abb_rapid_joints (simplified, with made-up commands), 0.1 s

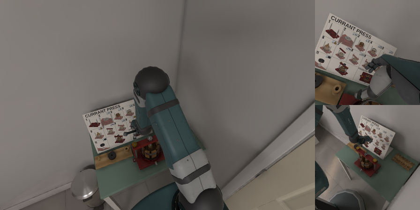R joints -6 48 121 -29 22, 563 78 204, 5 23 -97, 98 -20 1, 68, tips 15 5 124, 24 88 125, 6 88 125. Torso joints 842. Base. Camera 14 142 1014, 64 -26 -72, -38 -93 0
MoveAbsJ [-5.8,48.2,121.1,-28.7,21.9], v10, fine, tool0;
g_MoveTo 67.9;
Set_thumb [15.0,5.1,124.3];
Set_index [23.7,88.1,125.4];
Set_middle [6.1,87.9,125.3];
Set_torso [841.8];
Set_base [0.0,0.0,0.0];

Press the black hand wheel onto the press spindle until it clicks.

MoveAbsJ [-10.2,53.6,112.0,-24.7,19.7], v400, fine, tool0;
g_MoveTo 68.4;
Set_thumb [15.0,4.9,124.3];
Set_index [23.7,87.8,125.3];
Set_middle [6.1,88.2,125.3];
Set_base [0.1,0.0,0.0];
